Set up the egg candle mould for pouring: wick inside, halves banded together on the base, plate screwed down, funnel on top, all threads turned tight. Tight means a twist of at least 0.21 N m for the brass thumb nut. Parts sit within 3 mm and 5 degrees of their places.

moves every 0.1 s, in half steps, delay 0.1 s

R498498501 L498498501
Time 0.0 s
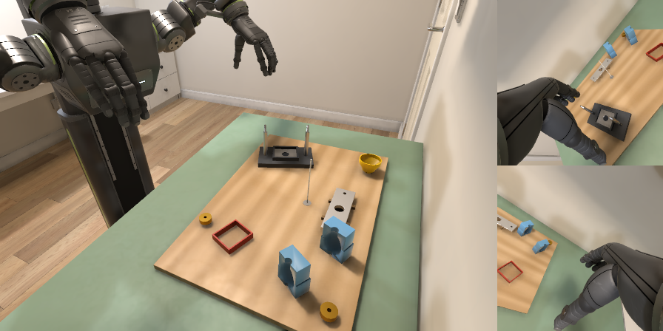C535 R457537343500600500576500436081t513490603i518589604m503590605r489590602l476588586e363500356 L500554437500600500424500564080t513510603i518411604m503410605r489410602l476412586e497505527

B503497506
B510490520
B520481539
B529474553
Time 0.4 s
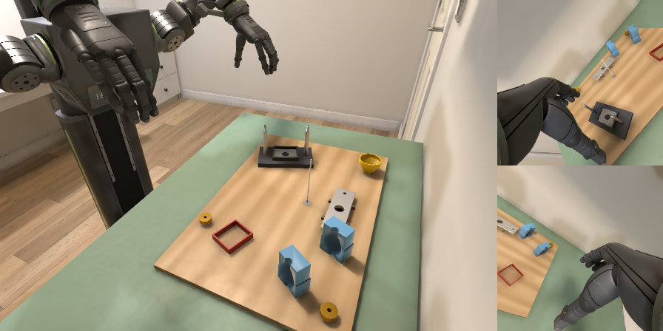C535 R461536343500600500579500438081t513490603i518589604m503590605r489590602l476588586e366500353 L502554438500600499421500562080t513510603i518411604m503410605r489410602l476412586e496505527

B533471561
B532472559
B527476551
B518483535
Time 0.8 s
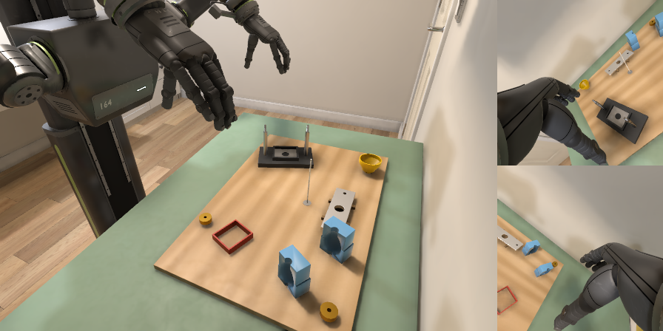C535 R486538338499600500588501452081t513490603i518589604m503590605r489590602l476588586e388500335 L509554439500600500412499548080t513510603i518411604m503410605r489410602l476412586e488505527

B508492516
hold
L495498507
hold
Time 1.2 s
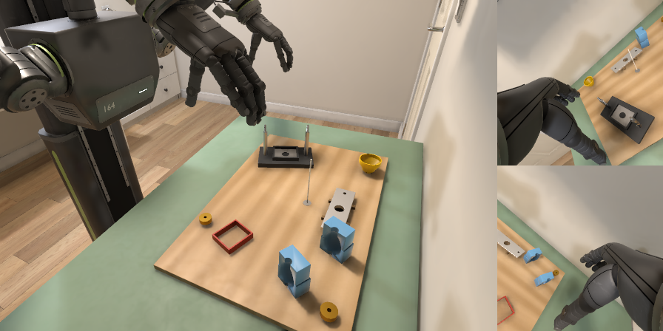C535 R491537339500600500590500456081t513490603i518589604m503590605r489590602l476588586e397500328 L510554441500600500410500544080t513510603i518411604m503410605r489410602l476412586e485505527

hold
hold
hold
hold
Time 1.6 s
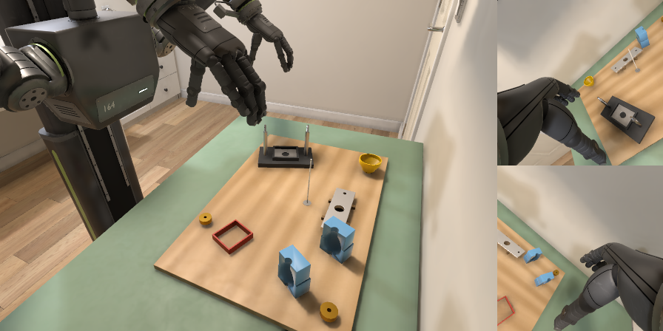C535 R492537339500600500590500456081t513490603i518589604m503590605r489590602l476588586e397500329 L511554440500600500410500544080t513510603i518411604m503410605r489410602l476412586e485505527

hold
hold
hold
hold
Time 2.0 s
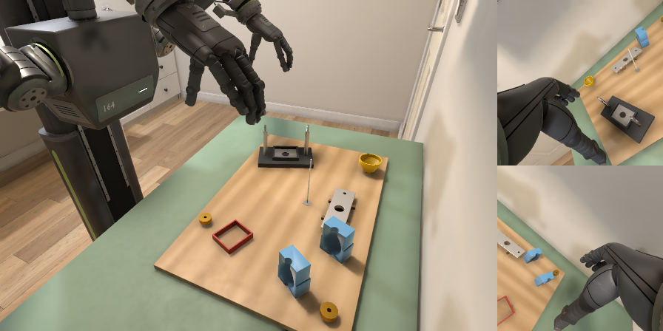C535 R492537339500600500590500456081t513490603i518589604m503590605r489590602l476588586e397500329 L511554441500600500410500544080t513510603i518411604m503410605r489410602l476412586e485505527

Li499500500m500506500r500501500
Li498500500m500528495r500517501l501507503
Li496500500m501547477r501544489l503531505
Li496500500m502543464r502553464l506551489
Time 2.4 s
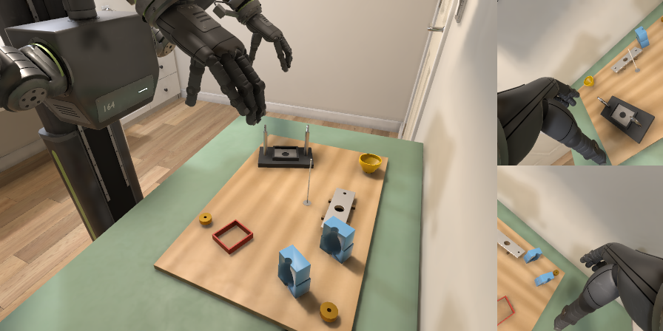C535 R492537339500600500590500456081t513490603i518589604m503590605r489590602l476588586e397500328 L511554441500600500410500544078t513510603i516411604m503429603r490420603l477417588e485505527

Lm503524467r502537457l505546464
Lr501513466l505523460
Lm500502493l501503475
Lm500501495r500500495l500500494
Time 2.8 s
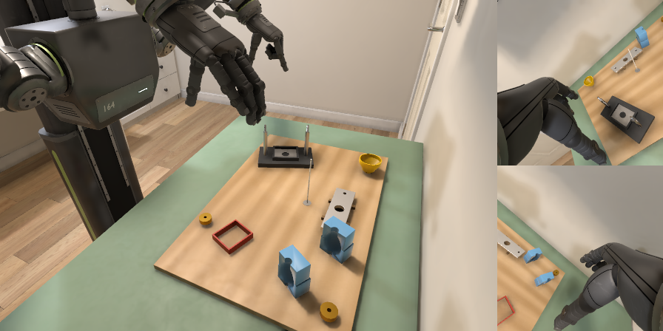C535 R492537339500600500590500456081t513490603i518589604m503590605r489590602l476588586e397500328 L511554441500600500410500544060t513511603i513412604m505463567r491467559l483468554e485505527

L498500498t500498501i500503501r500500498l500500498
L502504489498496500500t500492501i500509501
L507512474494492501500t500489501i500512501
L517524445488486503500t500488501i500510500
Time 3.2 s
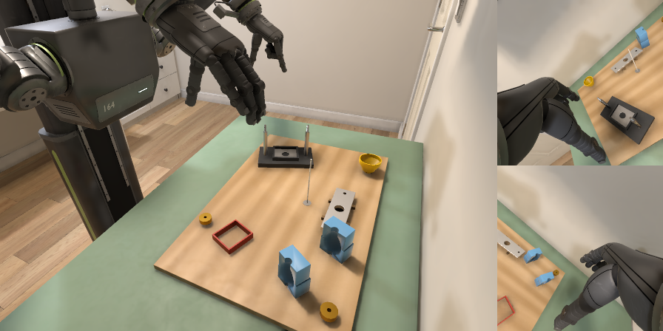C535 R492537339500600500590500456081t513490603i518589604m503590605r489590602l476588586e397500328 L511555440500600499410500543053t513507604i513419606m505464563r491467556l482467551e485505527

L527538416482478502500
L536550390476472503500i500506499
L540560373472468504500t500497498i500510499e552496372
L542564364468466505500t500493499i500511500
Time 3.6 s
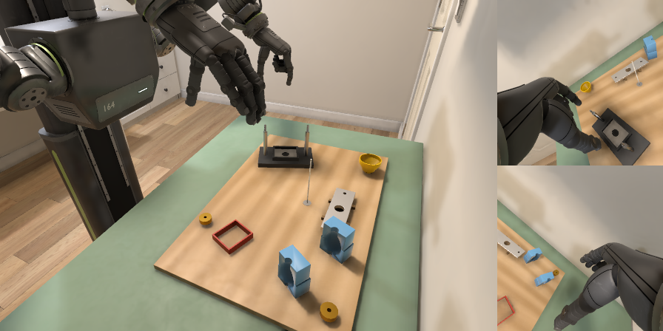C535 R492537339500600500590500456081t513490603i518589604m503590605r489590602l476588586e397500328 L516561426498599490405502531037t513496605i513429606m505464563r491467556l482467550e491503515

L543564360468464505500t500490500i500512500
L543564360468462503500t500489500i500511500
L544564362468464503500t500489500i500505500e533548358
L539562369470466502500t500490500i500505500
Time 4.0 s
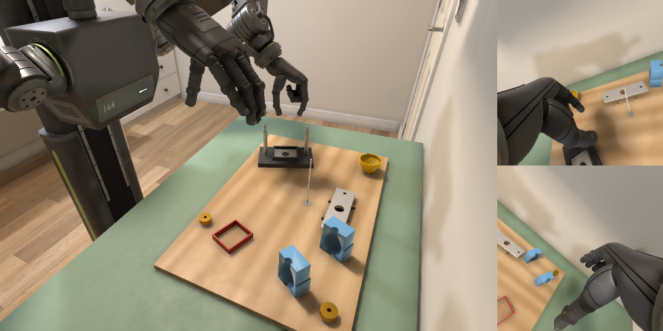C535 R492537339500600500590500456081t513490603i518589604m503590605r489590602l476588586e397500328 L523571403499596474401502511019t513485605i513443605m505464563r491467556l482467550e499506493

L536556382472468504500t500498500i500502500
L526542411478476503500t500491498i501513497m500500498r500500499l500500499
L518528441484484501500t500498500i500502500m500500499
L509514467490490500500t500496500
